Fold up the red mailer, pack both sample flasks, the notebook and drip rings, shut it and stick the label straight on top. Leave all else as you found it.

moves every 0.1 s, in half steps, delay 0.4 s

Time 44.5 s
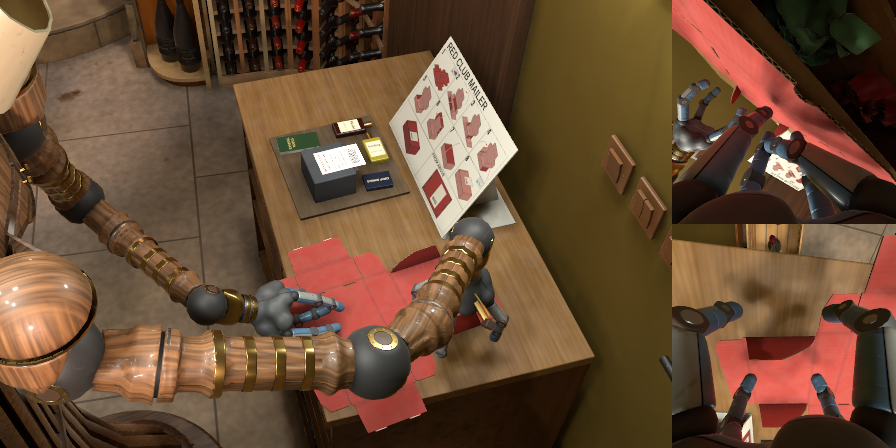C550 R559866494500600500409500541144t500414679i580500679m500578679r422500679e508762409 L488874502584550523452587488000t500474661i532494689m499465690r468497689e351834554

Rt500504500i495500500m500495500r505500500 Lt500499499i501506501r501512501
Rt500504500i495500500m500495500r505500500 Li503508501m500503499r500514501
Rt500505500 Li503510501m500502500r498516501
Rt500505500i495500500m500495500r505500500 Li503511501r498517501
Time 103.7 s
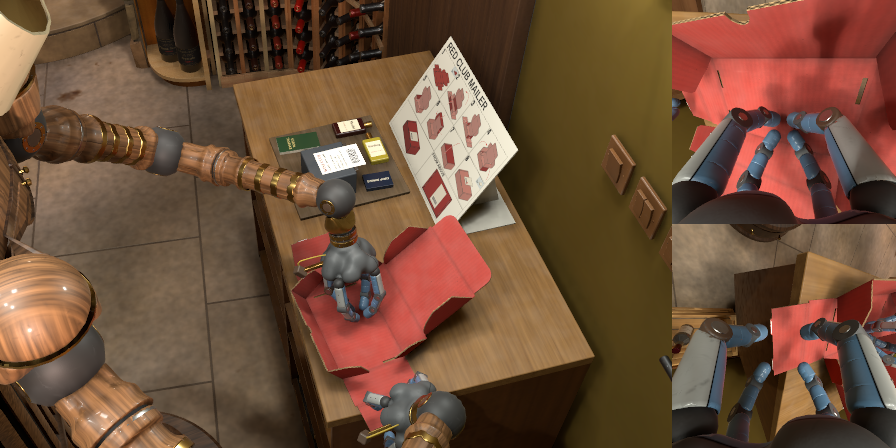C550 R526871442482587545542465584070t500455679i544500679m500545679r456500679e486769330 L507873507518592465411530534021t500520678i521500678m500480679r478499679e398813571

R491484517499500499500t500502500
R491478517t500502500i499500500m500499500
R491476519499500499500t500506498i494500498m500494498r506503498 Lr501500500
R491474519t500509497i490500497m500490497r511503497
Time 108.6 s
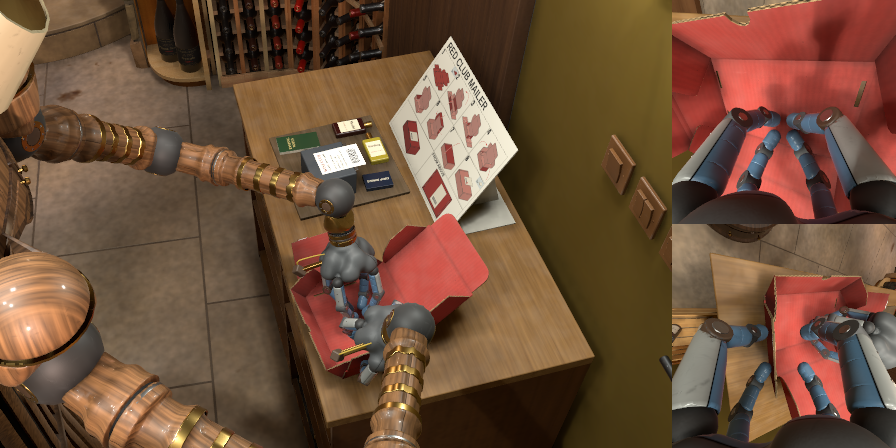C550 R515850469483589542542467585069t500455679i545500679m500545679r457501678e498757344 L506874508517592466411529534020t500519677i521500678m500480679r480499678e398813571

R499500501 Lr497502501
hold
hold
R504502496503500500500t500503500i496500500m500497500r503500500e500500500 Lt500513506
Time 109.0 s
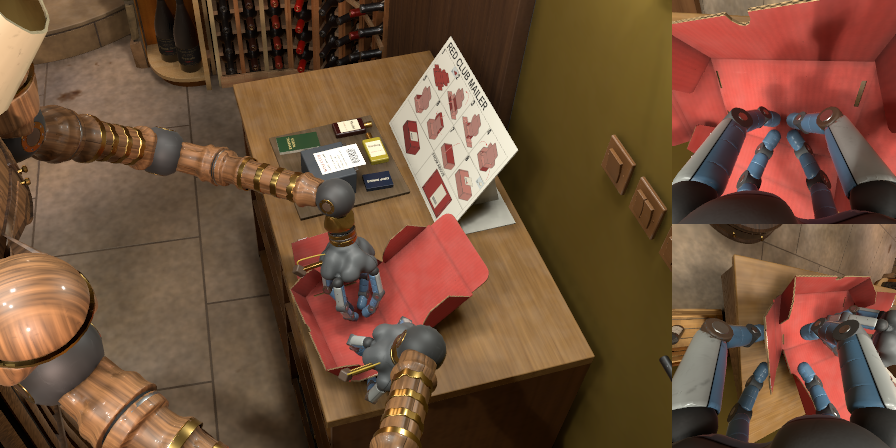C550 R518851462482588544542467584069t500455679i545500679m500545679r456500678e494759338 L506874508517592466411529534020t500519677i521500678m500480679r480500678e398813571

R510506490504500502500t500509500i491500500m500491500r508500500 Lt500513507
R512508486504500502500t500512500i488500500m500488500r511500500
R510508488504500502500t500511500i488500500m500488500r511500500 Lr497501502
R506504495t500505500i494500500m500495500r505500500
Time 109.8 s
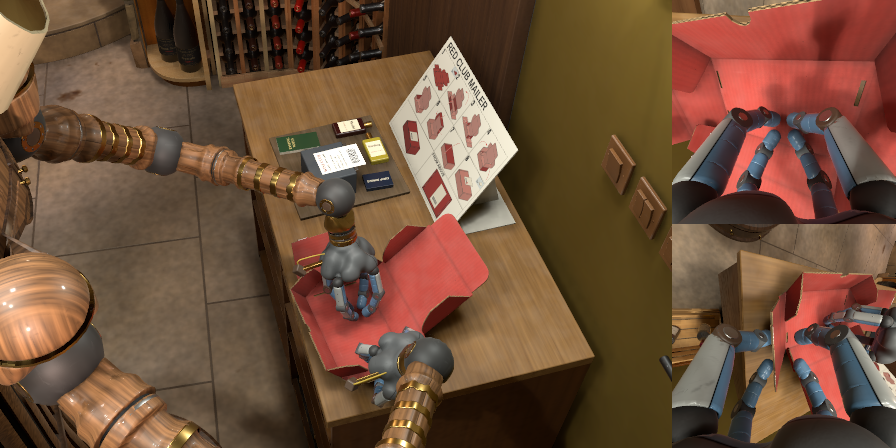C550 R521853459481586547543464583045t500468679i532500679m500533679r466500679e493761336 L506873508517592466411529534020t500519678i521500678m500480679r479501679e398813571

Rt500518491i475500486m500475486r524500487 Lt500514506
Rt500515492i479500488m500480488r521500489 Lr497499501
Rt500509496i488500494m500488494
Ri490500495r510501496
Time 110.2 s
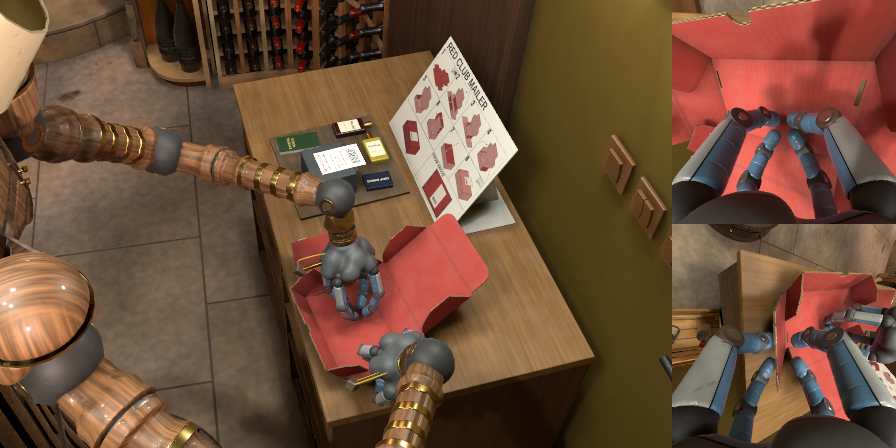C550 R521853459481586547543464583033t500473677i525500677m500526677r473500676e493761336 L506873508517592466411529534020t500519678i521500678m500480679r479501679e398813571

hold
Ri489500494m500490495r509502495
Rm500490494
Ri489500493
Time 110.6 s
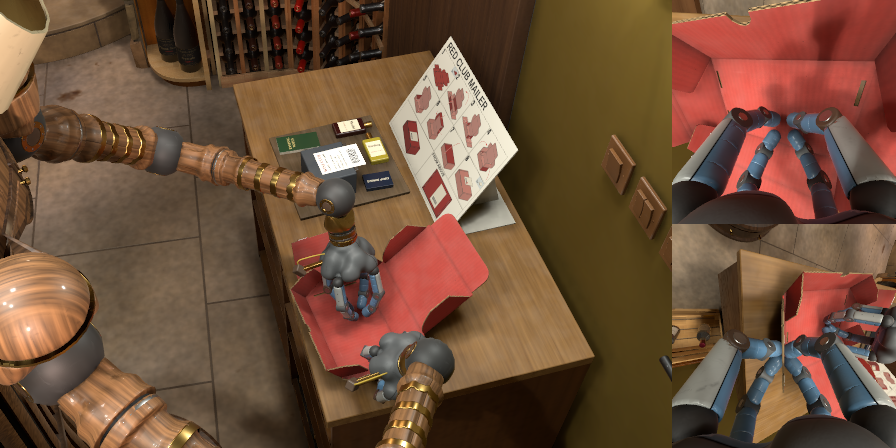C550 R521853459481586547543464583006t500485672i511500670m500511670r487499670e493761336 L506873508517592466411529534020t500519678i521500678m500480679r479501679e398813571

hold
R499502501 Lr498499502
Rr509503494
hold
R499502501 Lr498499501
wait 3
Rm501490494r509504494
hold
Lt500514505
hold
L500520494r497499501
Lt500514506
Lt500509505m500501500r499500500
Lt500501501i495500498m500505498r505500498
Lt500496499i491500495m500510495r510501495
Rr509505495 Lt500495498i489500494m500511494r511501494
Lr507501496
Lt500503502i497500499m500502499r502500499
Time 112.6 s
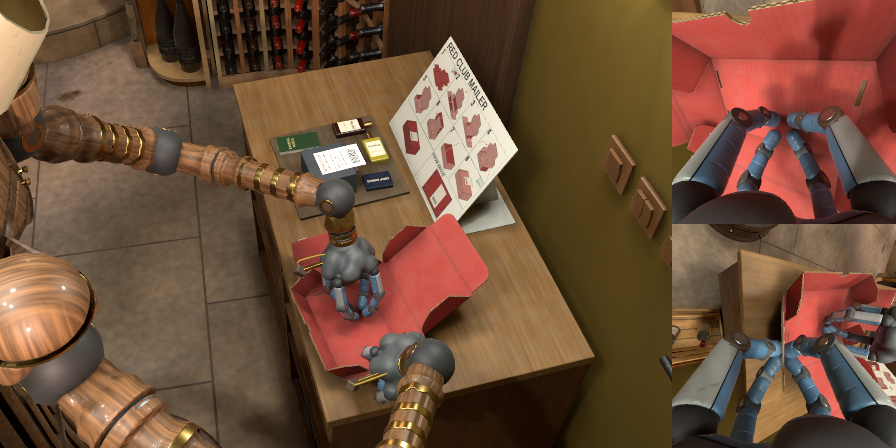C550 R521853459481586547543464583006t500486672i511500671m500511670r487499671e492761336 L506874508517592466411529534020t500520677i521500678m500480679r480499678e398813571

Rr509505494 Lt500504503i499500500r501500500
Lt500505504i500500501m500500501r499500501
Li501500501m500499501
Rm501490493 Lt500506504i501500501m500498501r498500502
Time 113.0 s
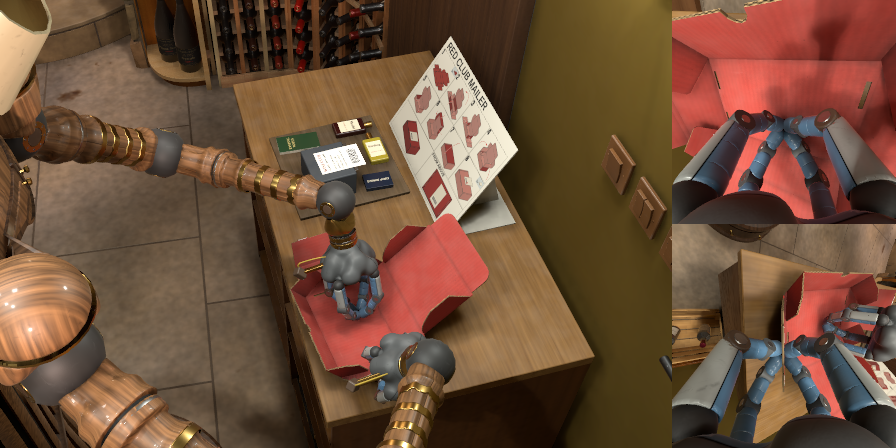C550 R521853459481586547543464583006t500486672i511500671m500511670r487499671e492761336 L507875507517592465411530534004t500512673i512500674m500488674r488500674e398814571

Li503500501m500497501r496500502
Lt500507504i503500502m500496501r495500502
Li504500501m500497501
Ri488500492 Lt500508505i503500502m500497502r494501503
Rr509506494 Li503500501
Rt500505497 Lm500498501r494501503
hold
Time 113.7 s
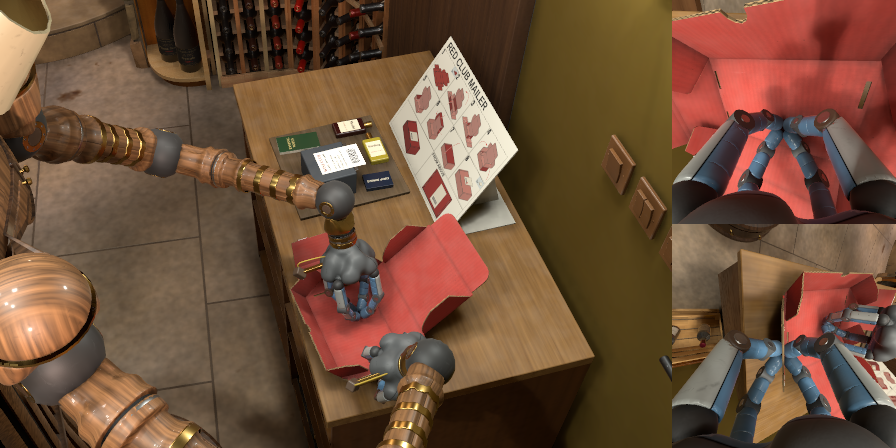C550 R521853459481586547543464583006t500486672i511500671m500511670r487499671e492761336 L507875507518592465411530534008t500512674i515500676m500484676r487499675e397814571

hold
R494498511486500494500
R491492519473500489500
R488490525468500486500 Lt500508504
R489492527466500488500e552434582
R488492525466500488500r509506495e549438594
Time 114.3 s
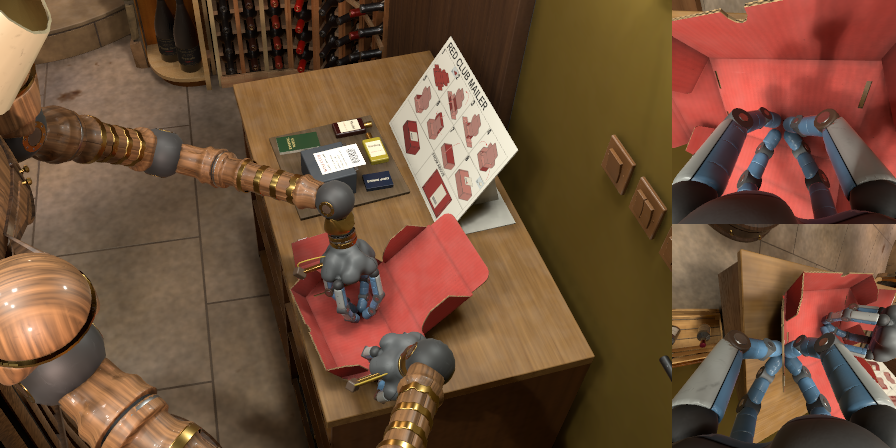C550 R521853459481586547543464583006t500486672i511500671m500511670r487499671e492761336 L507875507518592465411530534012t500512674i519500678m500481678r486499675e397814571

R489492524466500488500
R489494524468498486500 Lt500507504i499500499m500501499r496500502
R489496524467498485500i488499492m500490494 Lt500506504i498500499m500502499r497500502
R489500524465500486500 Li497500499m500503499
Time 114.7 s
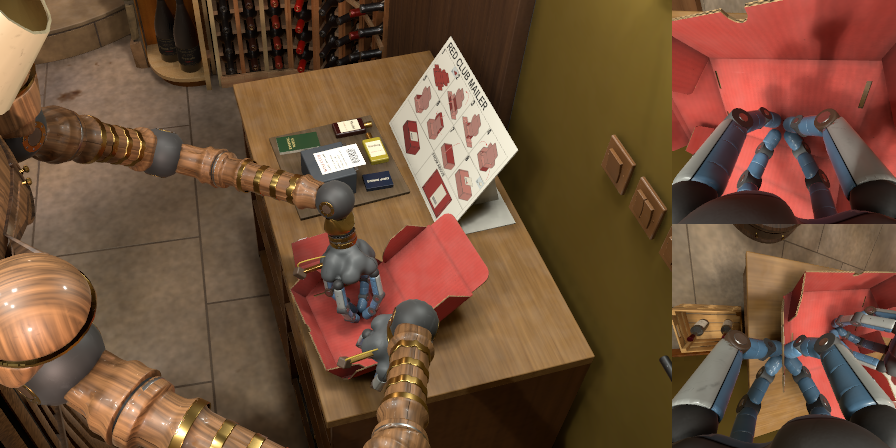C550 R520852462489596527541480589006t500486672i511500671m500511670r487500671e503748349 L507875507518592465411530534012t500512674i519500678m500481678r486499675e397814571

R491502522466500488500t500504498i490499494e519476617 Lt500505503i497500499m500503499r499501501e503502497
R492506521466500488500
R491508519467500485500 Lt500507504i500500501m499500500r497501502
R492516518467500485500 Li502500501m500498500
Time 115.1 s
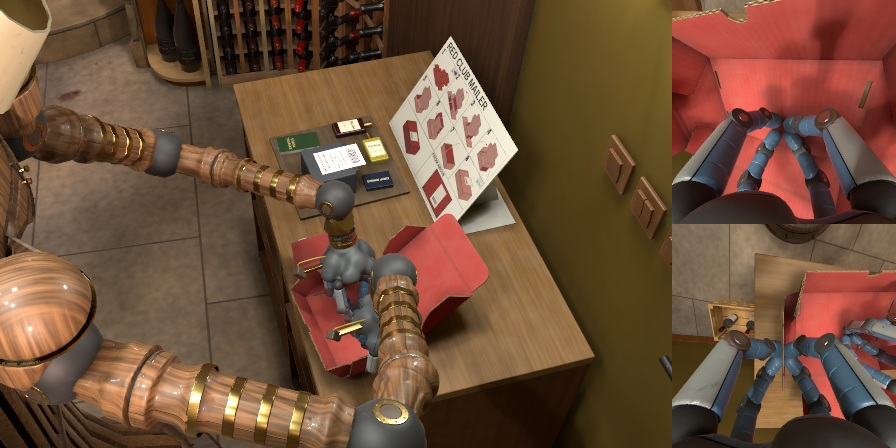C550 R518850466499600503539498592006t500486672i511501671m500511670r487500671e510738369 L507875507518592465411530534011t500512674i518500677m500482678r486499675e397814570

R494524514468500486500 Lm500498501r495501503
R492530515471498489500 Lt500508505i502500501m500498501
R494532514478498491500i489500493r510507494e487524586 Lm500498501
R495520510487500495500 Li502500501
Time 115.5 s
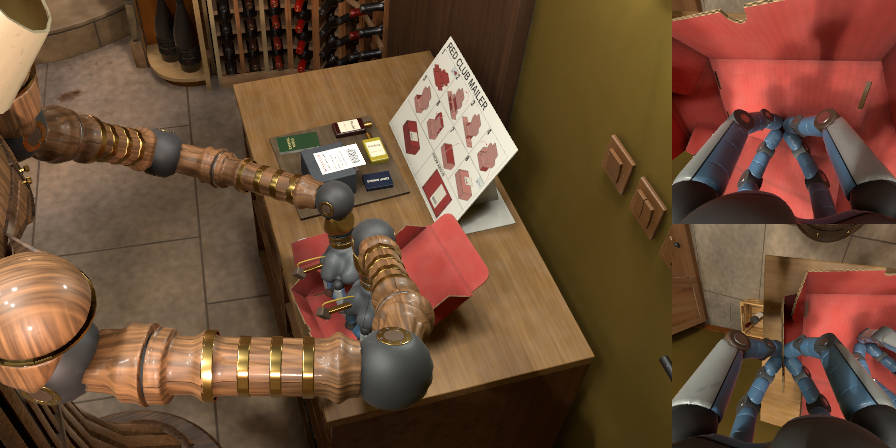C550 R517851470509597478541516590006t500486673i511500671m500511670r487500671e513734393 L507875507518592465411530534008t500512674i516500677m500484677r486499675e397814571

R497508503496500498500m499489493r511509493 Lr494501503
Ri488499492
Rm498489493
hold
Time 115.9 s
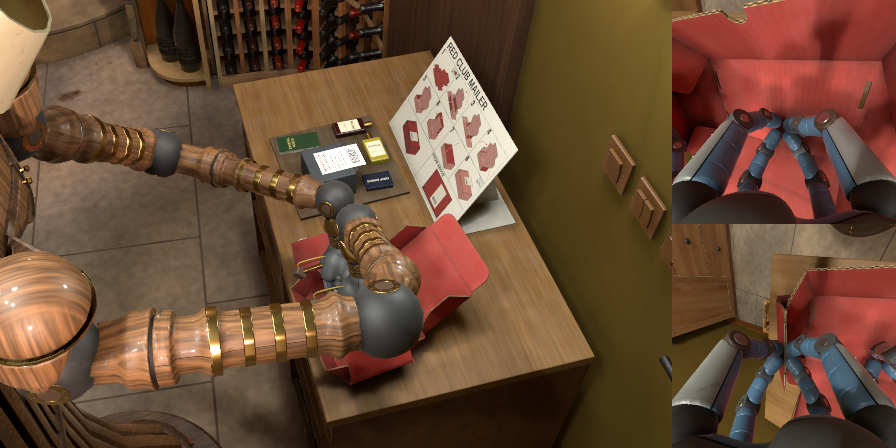C550 R516856472517589458542532585006t500486673i512500671m501512671r486498671e511737414 L507875507518592465411530534010t500512674i518500678m500482678r486499675e397814571

R497496497510500505500 Lt500509505
R497484491525502509500m498488492r511510493
R499478487535502514500
R499480487536500515500i488498492e508490388
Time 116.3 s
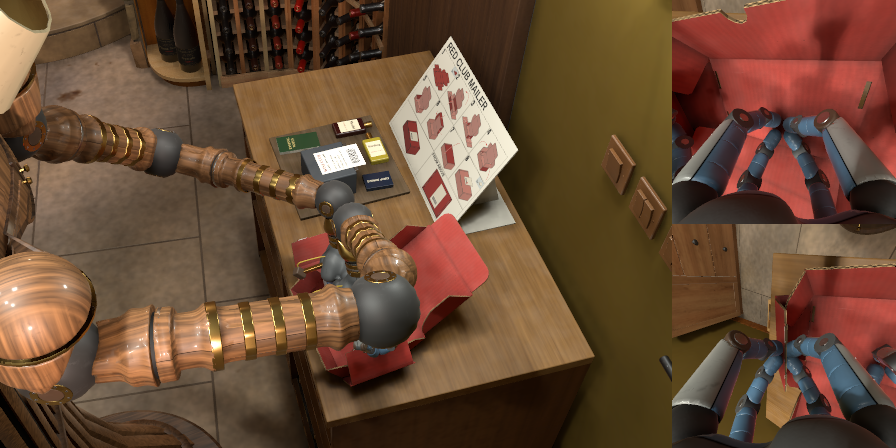C550 R516857472518588456543533584006t500486673i512501672m501512671r486498671e511738416 L507875507518592465411530534011t500512674i519500678m500481678r486499675e397814571

R500484489536500515500e502496394 Lm500499501
R499486490536500515500t500503498i489498492m499488492r511506493
R497490494528500512500t500501499i495499496m499494496r505504497
Rt500499500i500500501m500500501r499500500
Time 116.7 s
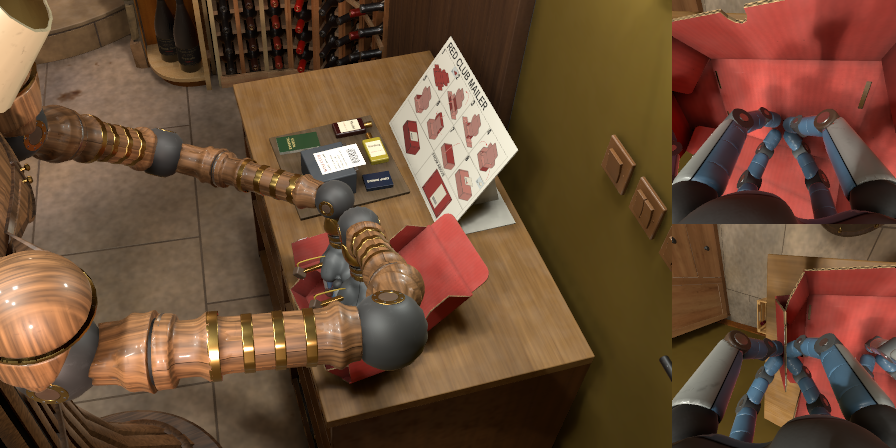C550 R516854472513594469542523588006t500486672i511501671m501512671r486499671e513736403 L507875507518592465411531534011t500512674i519500678m500481678r486499675e397814571

Ri501500500m500501500
Rt500498500i502500500m500502500r498500500
Rt500498500i502500499m500502499r497500500
Rt500497501i502500500m500502500
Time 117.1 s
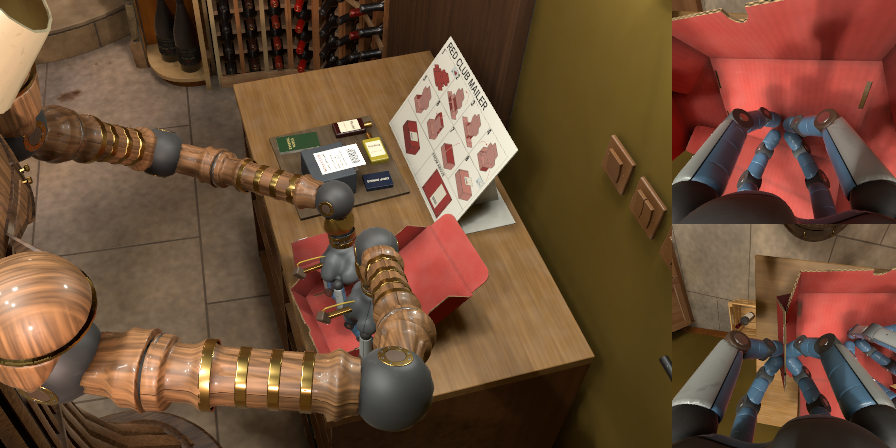C550 R516851470504600492541506591006t500486672i511501671m500512671r486499671e512735382 L507875507518592465411530534013t500512674i519500678m500480679r486499675e397814571

Rt500498500r499500500
Rr501500500
R497480503504500502500 L494494505
R497450508508500503500 L491472517500502500500
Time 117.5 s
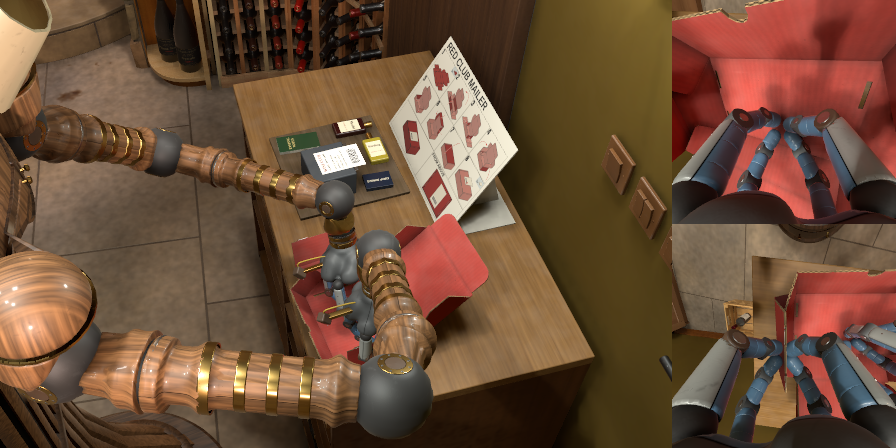C550 R516851471503600493541505591011t500484672i514501672m501515672r484499671e512736381 L507875507518592465411530534013t500512674i519500678m500480679r486499675e397814571

R496436507510494502500t500491503i512500503m500511503r490501503e497470479 L491450525e500494508
R494442503508484500500t500481504i521499505m500520505r480501505 L491434528500502500500i501500500m500499500r498500501e507472529
R494462500507476499500t500476505i527499506m499526506r474501506 L493430528504504502500
R497484497503484500500t500476503i527499504m499526504r474500504 L499454523
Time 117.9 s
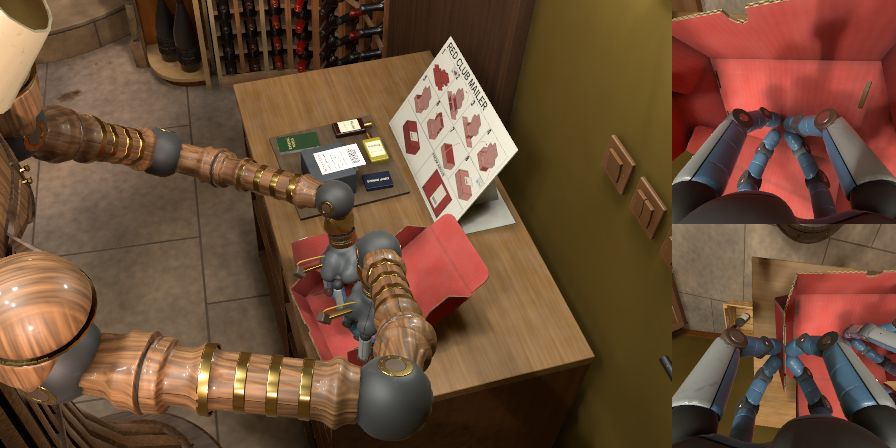C550 R515850471502600495541504591014t500482673i515501672m501516672r483499671e512736380 L507874508518592465411530534015t500514676i519500679m500480679r483499676e397814571

Rt500478502i524500502m500524502r476500503
Rt500480501i522500501m500523501r478500501
Rt500481501i521500501m500521501r479500501
Rt500482500i520500500m500520500r480500500
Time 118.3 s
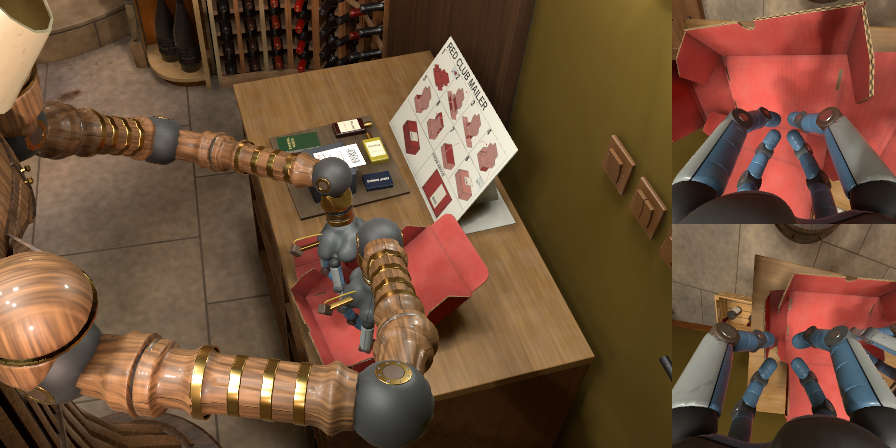C550 R515838472502600502530498595048t500465677i533500676m500533676r467500676e511729374 L505861514517592466412530536022t500521679i520500678m500479679r480500678e397809577

R497498497501496499500t500482500i519500500m500519500r480500500 L498488504501502499500t500504500i505500501m500496500r495500501
R499496493503484497500t500482500i519500500m500519500r481500500 L502466514507510499500t500509500i509500501m500491500r490500501
R499496490502474496500t500482500i519500500m500519500r481500500 L508450523510516499500i509500500r491500500
R498496489502470496500t500482500i519500500m500519500r482500500 L511444523510516499500
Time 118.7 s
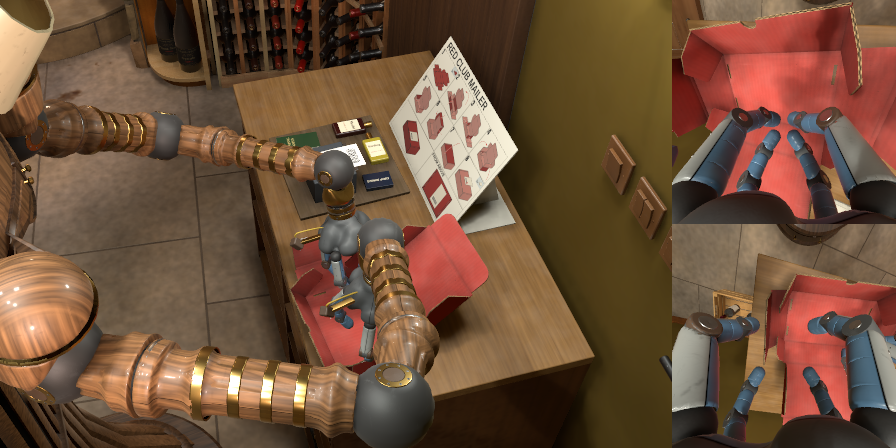C550 R515838472501600502528498596103t500438679i561500679m500561679r439500679e511729373 L506860515516593466412529537022t500521679i520500679m500479679r480500678e398808577

R498496489503468494500t500485500i518500500m500518500r482500500 L511450523510518499500r498500500
R500496489503468494500t500484500i518500500m500518500r482500500e496492481 L511468517511526498500i501500500
R499496490504466496500t500488500i513500500m500513500r486500500e496492487 L511484512513532496500
R499496490504466496500t500492500e495496480 L512490510513532496500
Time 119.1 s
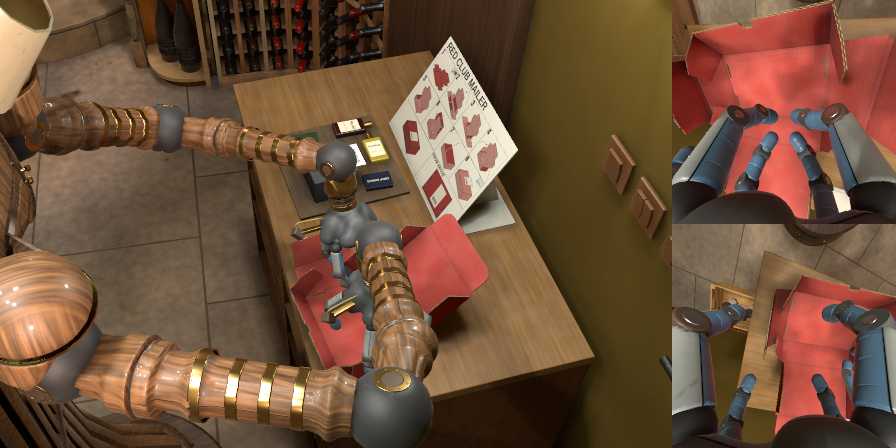C550 R515837471503600503517497598150t500415679i585500679m500584679r415500679e511728371 L506854518515594469415528544036t500528679i527500679m500473679r472500679e401803580

R499498487503466494500t500496500i502500500m500502500r498500500e495498483 L512490510514532495500e531462507
R499498487503466494500e495498483 L511490509514532495500e528460507
R498496489504466496500e495498483 L511488512512532495500
R500496489504466496500 L511490509512532495500
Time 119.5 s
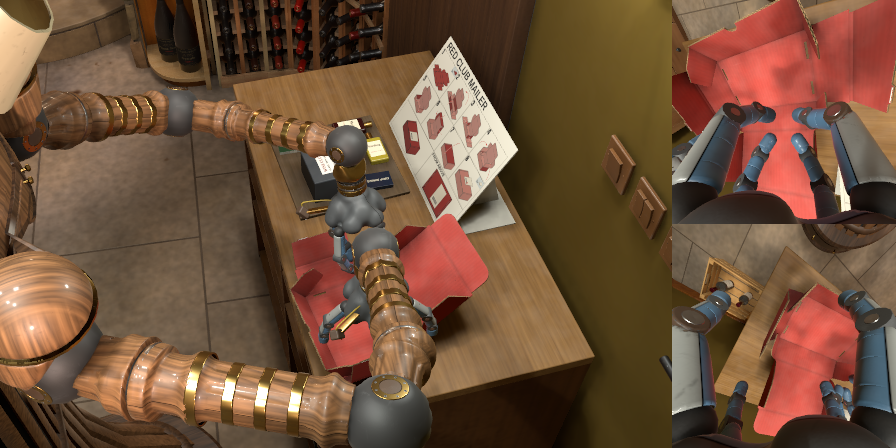C550 R515837469505600507491494599194t500394679i608500679m500608679r392500679e510726367 L509846522512596475425525562040t500530679i530500679m500470679r470500679e407794584

R499496490504466496500 L512488510514532495500
R499498490503466494500 L511490512514532495500
R499498490503466494500 L511488512512532495500
R499496490504466496500e494496481 L510490510512532495500
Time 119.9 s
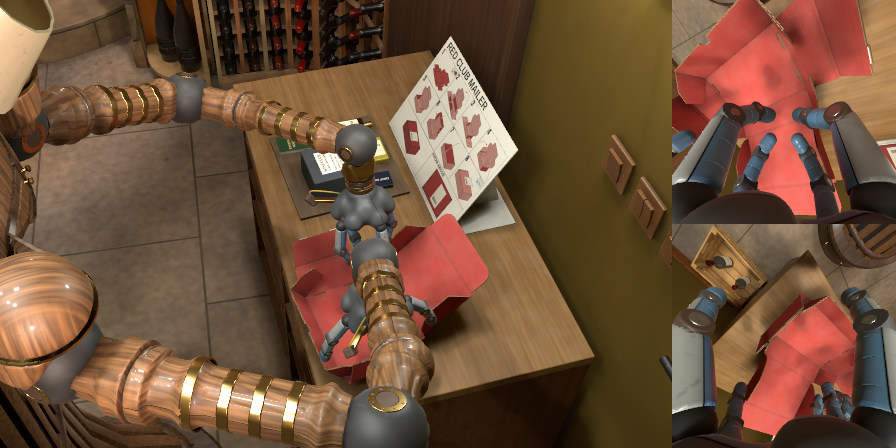C550 R516836466507599511465492593195t500390679i610500679m500610679r390500679e508725362 L512844525510598482444520581040t500530679i530500679m500470679r470500679e413786585

R500496489504466496500e493494484 L510488510514532495500
R500496489503466494500 L511488509514532495500
R499498490503464494500 L512488510512532495500
R498498489504466496500 L510490510512532495500
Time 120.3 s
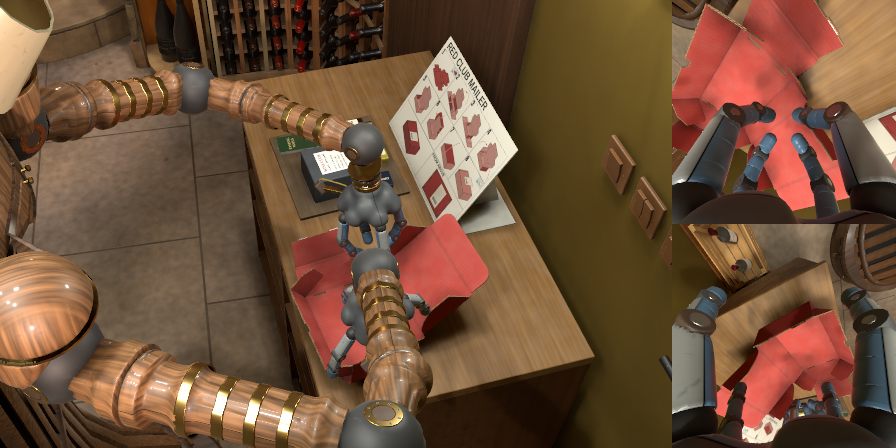C550 R516836464507599516440491580195t500390679i610500679m500610679r390500679e507724358 L515842528510599489467513594040t500530679i530500679m500470679r470500679e417780586

R499498490504466496500 L511490512513532493500
R499496490503466494500e495498488 L510490510513532493500e517470501
R500496489503466494500e495496488 L510488510513532496500
R499496490504466496500e495502488 L511488512513532496500
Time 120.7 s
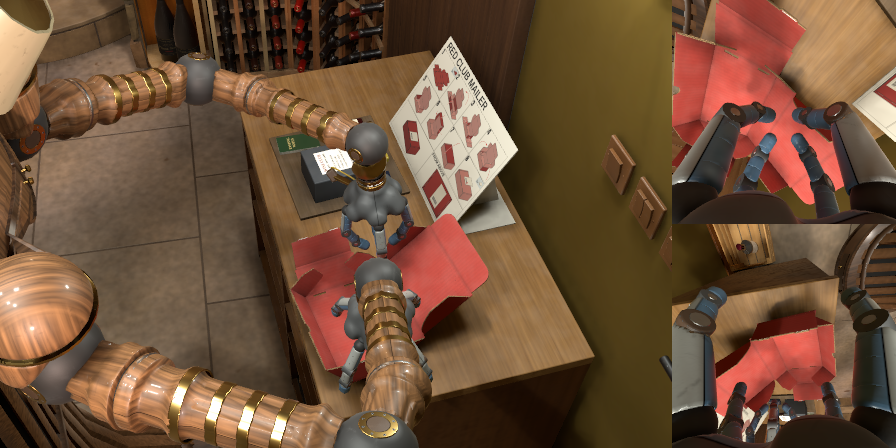C550 R517835462505598520421492560195t500390679i610500679m500610679r390500679e505723353 L518840530512599496492505600040t500530679i530500679m500470679r470500679e420775587

R499498490503466497500e495504486 L514492512512530495500
R499496490504466496500e495506488 L518502513512528495500
R500496492503466494500 L523514516509522495500
R502496490503466494500 L528526515504512496500
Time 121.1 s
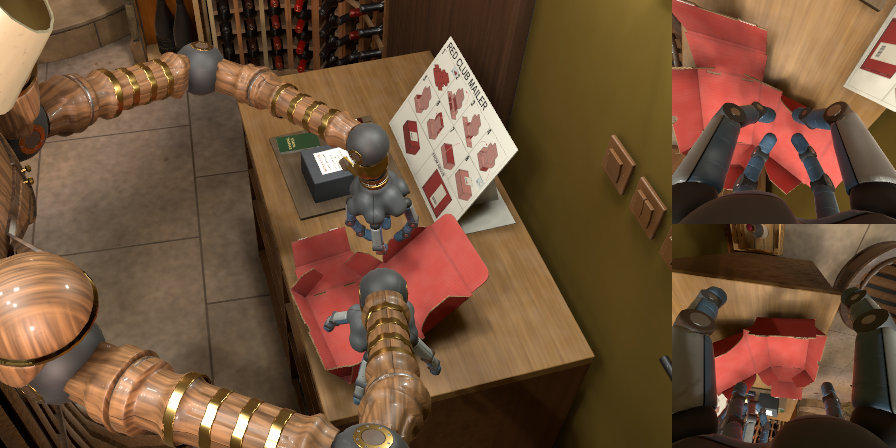C550 R517835460503597524407494536195t500390679i610500679m500610679r390500679e503722349 L521838533515599503518494598040t500530679i530500679m500470679r470500679e423768588

R500498489504466496500 L529540514501504499500
R500498489504466496500 L532542514
R499498493503472497500e499506496 L527532511
R497498497501484499500 L510516505
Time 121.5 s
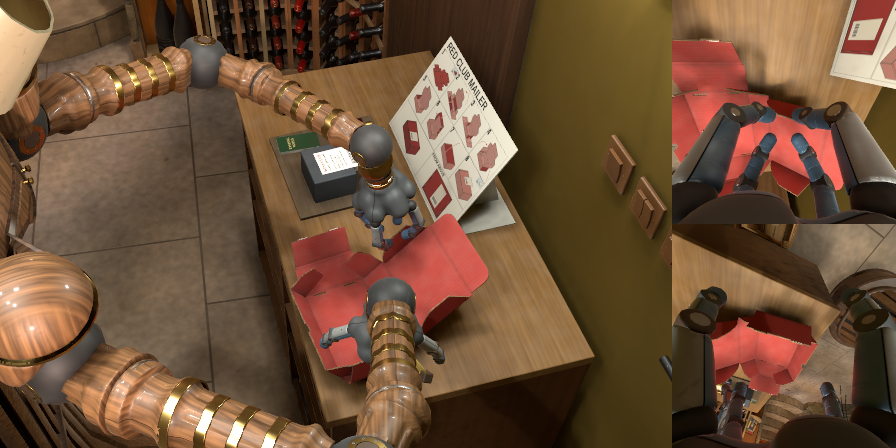C550 R517834458500596527401497510195t500390679i610500679m500610679r390500679e501722345 L526839536520598507538485592040t500530679i530500679m500470679r470500679e424765588

hold
hold
Lt500495500i496500500m500505500r505500500
Li495500500
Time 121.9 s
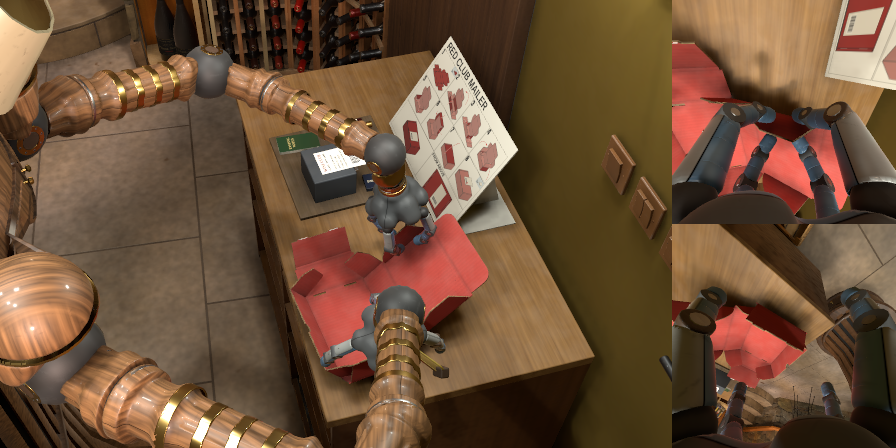C550 R518834455495596529401500485195t500390679i610500679m500610679r390500679e500724342 L533848539520598508539485591040t500530679i530500679m500470679r470500679e428768583

Lt500495500m500506500r505500500
Lt500495500i495500500m500506500r506500500
Lt500495500i495500500m500506500r505500500
Lt500495500i495500500m500506500r506500500
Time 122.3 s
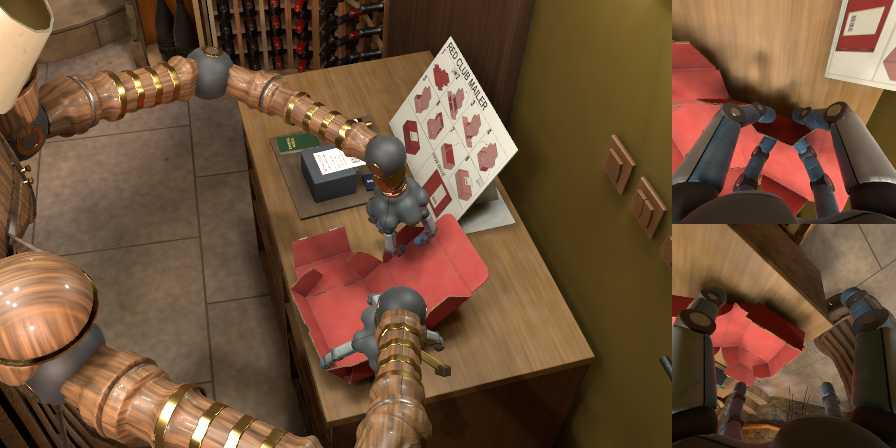C550 R517834455495596529402500482195t500390679i610500679m500610679r390500679e500724342 L533848539520598508539485591038t500529679i529500679m500471679r471500679e427769583

Lt500495500i495500500m500506500r506500500
Lt500495500i495500500m500506500r506500500
Lt500494500i495500500m500506500r506500500
Lt500494499i494500499m500507499r506500499
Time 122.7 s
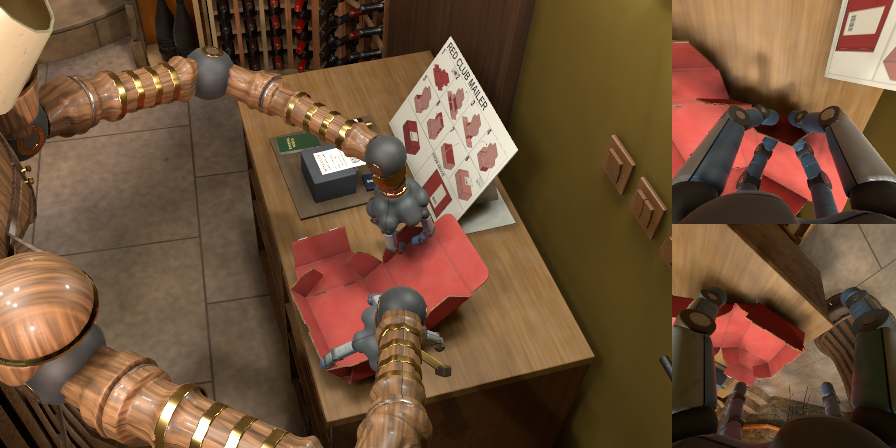C550 R517834455495596529402500483195t500390679i610500679m500610679r390500679e500724342 L533848539520598508539485591024t500522679i523500679m500478679r478500679e427769583

Lt500494499i494500499m500507499r507500499
Lt500499499i495500500m500502499r502500499
Lt500496498i496500498m500506497r505500497
Lt500489493i486500491m500517489r516500490
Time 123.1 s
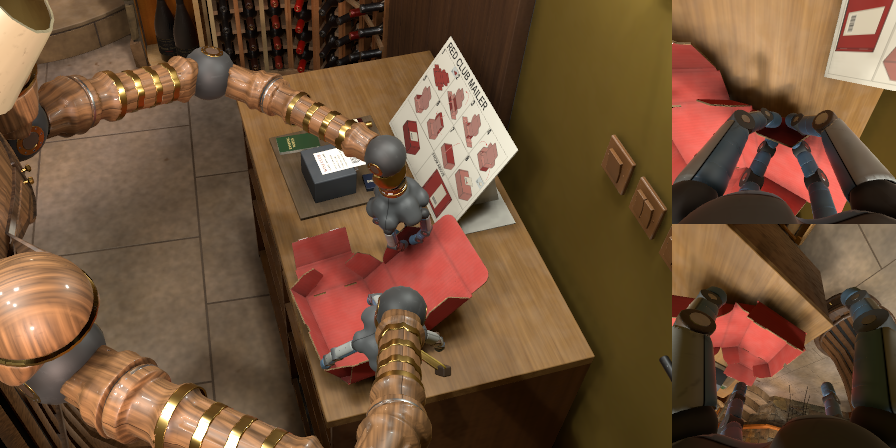C550 R517834455495596529402500483195t500390679i610500679m500610679r390500679e500724342 L533848539520598508539485591012t500516679i518500679m500485680r484500680e427769583

Lt500481488i476499483m500527481r526501482
Lt500480487i474499481m500530479r529501480
Li475499483
Li476499483
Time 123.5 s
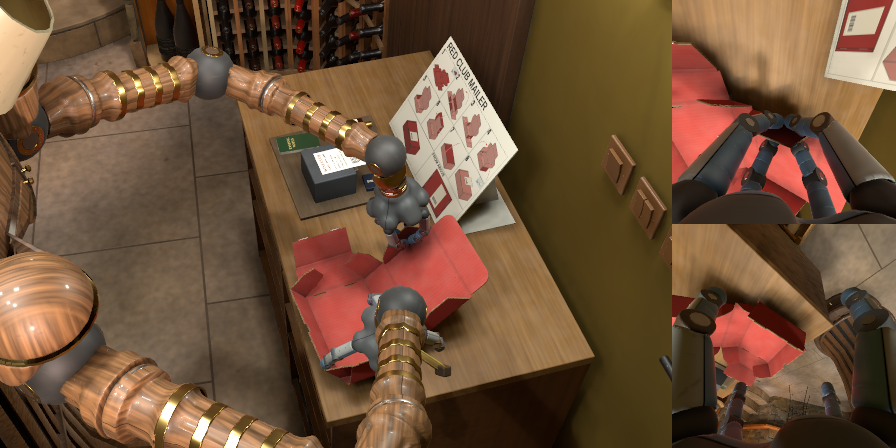C550 R517834455495596529402500483195t500390679i610500679m500610679r390500679e500724342 L533848539520598508539485591008t500514679i514500680m500487680r486500680e427769583

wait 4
R497496500
hold
Li476498483r527502481
R496498501
hold
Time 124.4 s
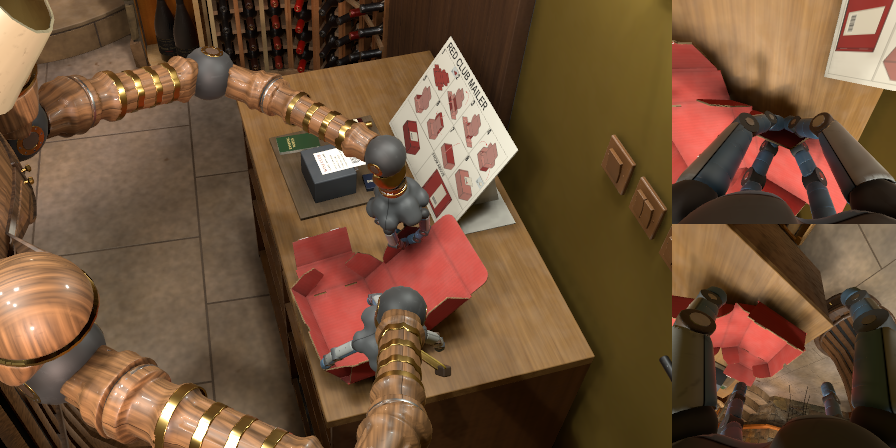C550 R517834455495596529402500483195t500390679i610500679m500610679r390500679e500724342 L533848539520598508539485591003t500512678i511501677m500489678r489499678e427769583

hold
Ri504500498r496500498
Ri516500493r484500493
Ri522500488r477500489
Ri522500488r471500483 Li476497483
Ri516500489r478500484
Ri514500490r489500491
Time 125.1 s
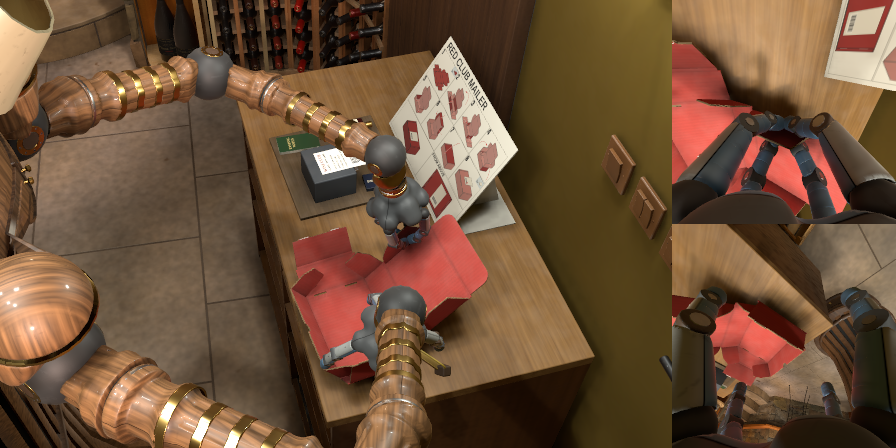C550 R517834455495596529402500483195t500390679i610500679m500610679r390500679e500723342 L533848539520598508539485591003t500512678i511501677m500489678r489499678e427769583

Ri511500491r495500496
Rr497500497 Lm501528480r526503481
R497500500
R494528500r495500496 L486492497505500490500
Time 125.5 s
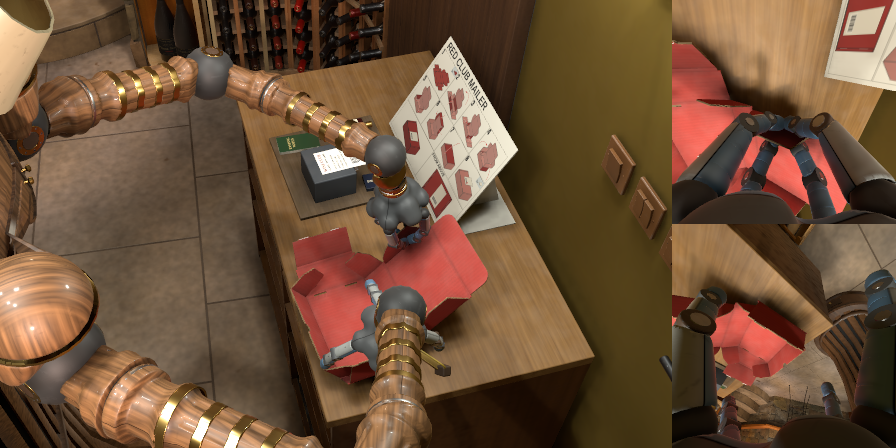C550 R517834455495596529402500483195t500390679i635500666m500610679r360500663e500723342 L533848539520598508539485591003t500512678i511501677m500489678r489499678e427769583

R492566497r497500497 L469484490509500478500
R490584498e512558516 L459480486511500473500t499481488i477496484r527503482
R490586501r495500496e512554522 L458480484509500472500e480508513
R490582507r492500493 L458484484511500471500e458516525
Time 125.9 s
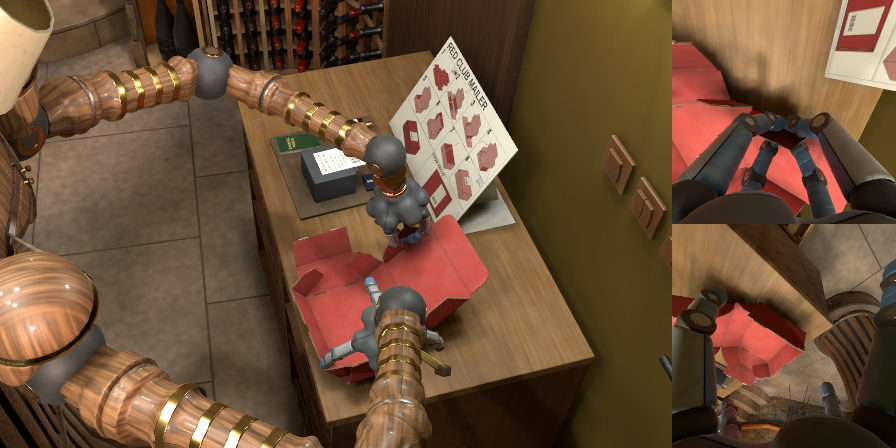C550 R517834455495596529402500483195t500390679i645500658m500610679r360500663e500723342 L533848539520598508539485591003t500512678i512501677m500489678r489499678e427769583

R491578511 L457488486511500471500
R489562521r496500496 L457488486511500471500
R486548529 L458490484511500471500
R485528533 L471494489508500482500
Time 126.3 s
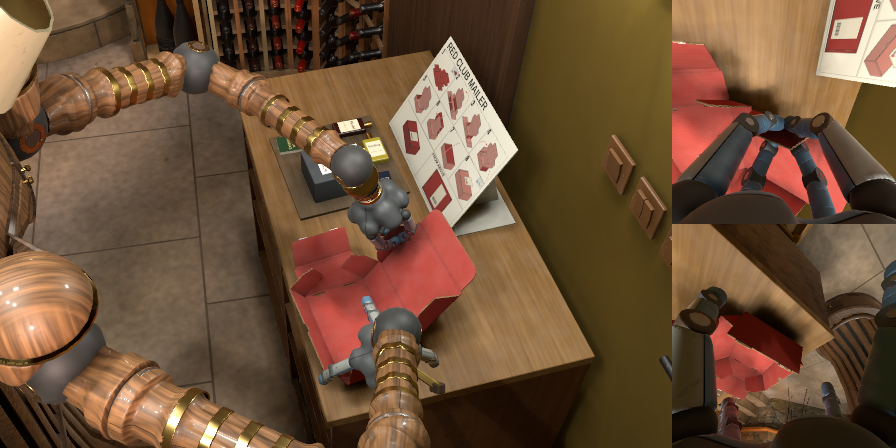C550 R516851455494595529402499482195t500390679i646500657m500610679r360500663e501734344 L527844536538591515534471589003t500511678i511500677m500489678r489500678e418770590

R482510536
R485502536 L499500501
R483500538e513506537 L500500500500500500500
R483498538
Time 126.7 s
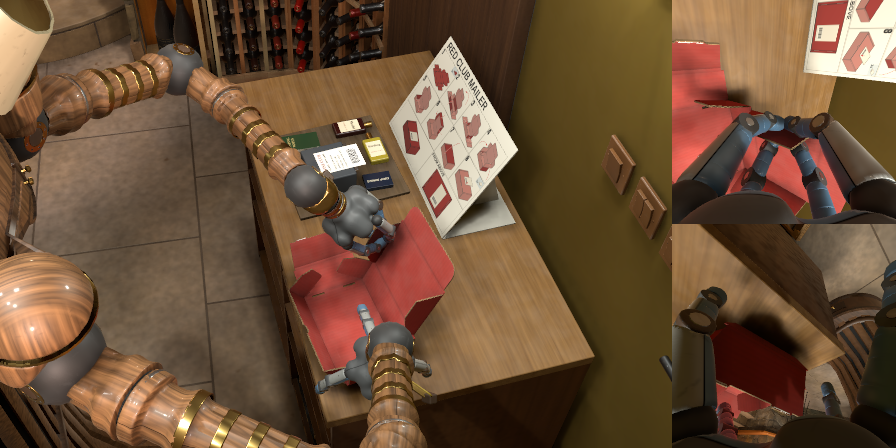C550 R514866459494595529402499482195t500390679i646500657m500610679r354500657e503746350 L519841533558578522526456586003t500511678i511500677m500489678r489500678e408776595

R483498538
R488500525
Rt500501500
Rt500501499
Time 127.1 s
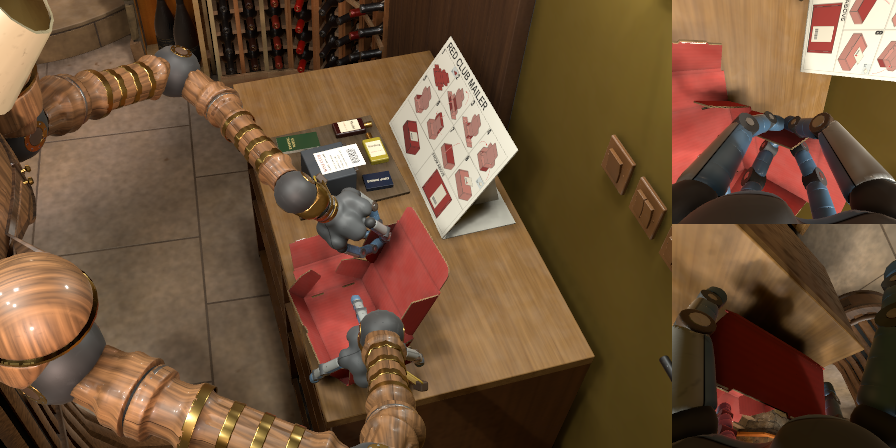C550 R511868468494596529402500483195t500390679i646500657m500610679r354500657e506749357 L518841533560577523525455586003t500511678i511501677m500489678r489500678e407777595

hold
L497498500
hold
Lt499481488i477495484r527504481
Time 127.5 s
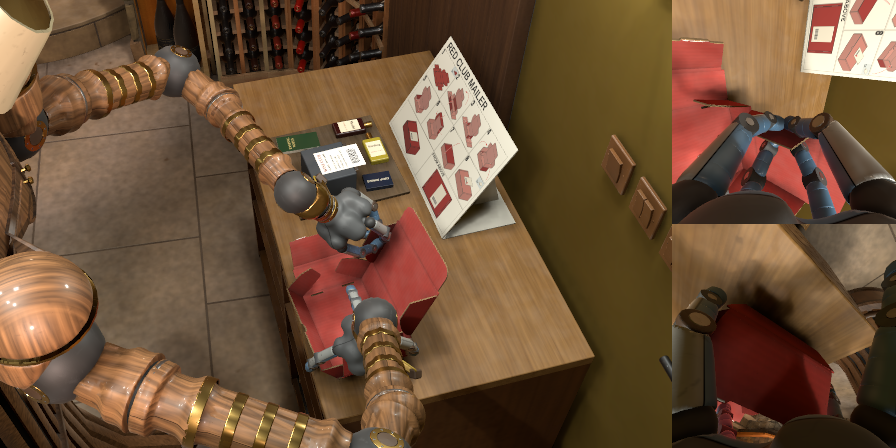C550 R509868473495596529402500483195t500390679i646500657m500610679r354500657e507750361 L517841533560577523525455586003t500511678i511501677m500489678r489499678e407777595

Rt500500501 L497496500
hold
L497498500
Lt499481488m500529480
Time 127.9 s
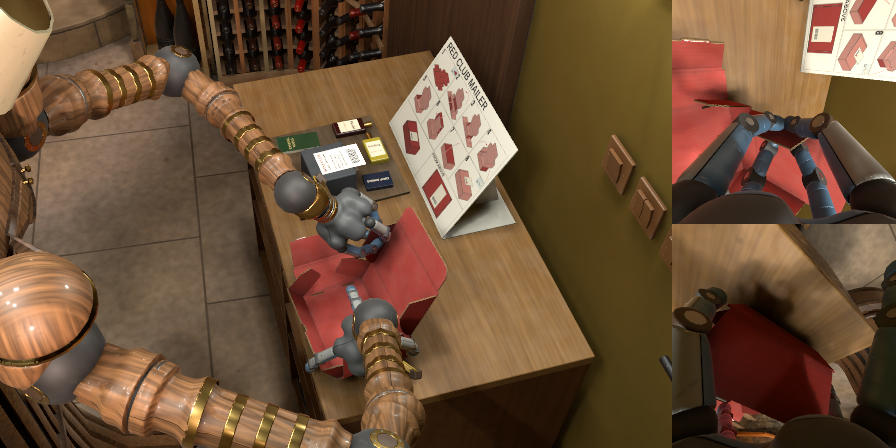C550 R509868473495596529402500483195t500391678i646500657m500610679r354500657e507750361 L517841533560577523525455586003t500511678i511500677m500489678r489499678e407777595

Lt499481488
L493498498502500496500t499482488i478494485m500527481r526504482
L480498494505500487500t499483489i480494486m501526482r525505483
R497498500 L468496489508500479500t499484490i480494487m501525483r524505484
L464496487508500476500t499484490i481494487
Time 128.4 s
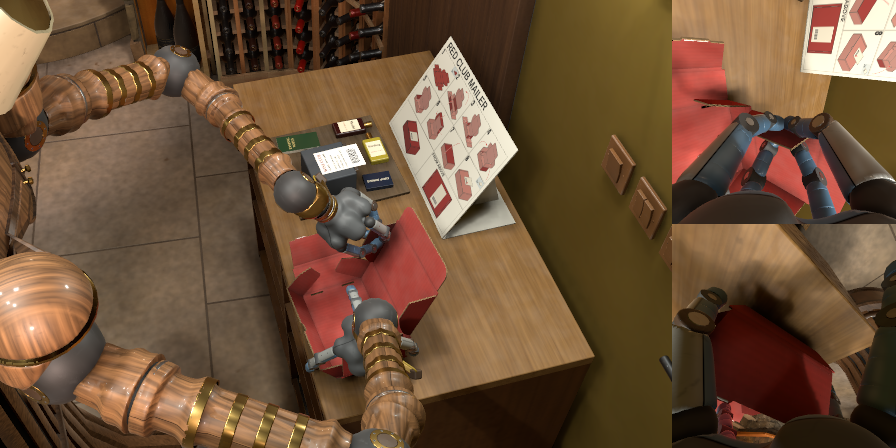C550 R509868473495596529402500483195t500390679i646500657m500610679r354500657e507750361 L517841533560577523525455586003t500511678i512500677m500489678r489499678e407777595

R498496504 L464498487508500476500t499484490i481494488m501524484r523505485
R501494510499498499500 L465500486509500478500t499484490
R502492517499494499500 L472502488508500479500t499485490i482494488
R501490518500488500500 L485502492t499485490
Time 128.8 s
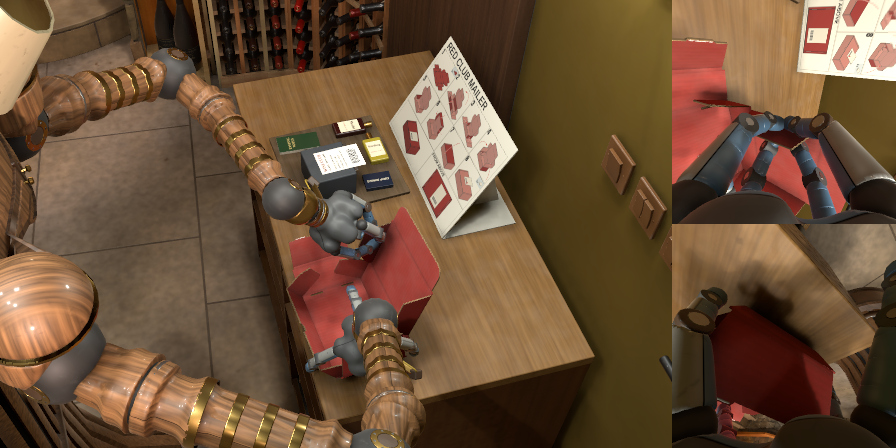C550 R509868473495596529402500483195t500391679i646500657m500610679r354500657e507750361 L514840532566571525521450584003t500511678i512500677m499489678r489500678e403780595

R498492515500486500500t500504500 Lt498485490
R500496508500492500500t500503500i500500501m500496501r501500501 L499498501t498485490
R500496503t500509502i496500504m500485504r505500505 Lt498485491m501524485
Rt500514504i492500506m500474506r507500506 Lt498485491i482494489
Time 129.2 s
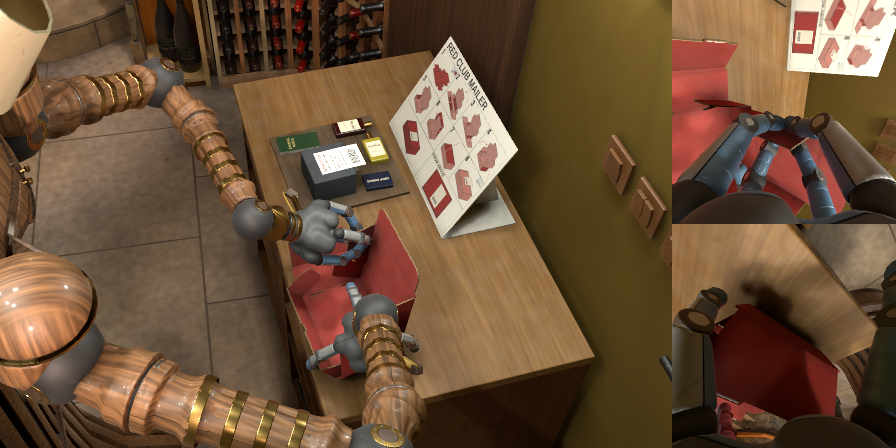C550 R509867475495596529402500481195t500391679i646500657m500610679r354500657e507749363 L507840529577557529512442581003t500512678i512500677m499489678r489500678e397786595

Rt500516504i492500506m500473506r508500506 Lt498485491
Rt500513503i492500506m500479503r508500506 Lt498484490
Rt500511500i492500506m500488500r508500506 Lt498484490
R497500500t500510500i492500505r508500505 Lt498484490
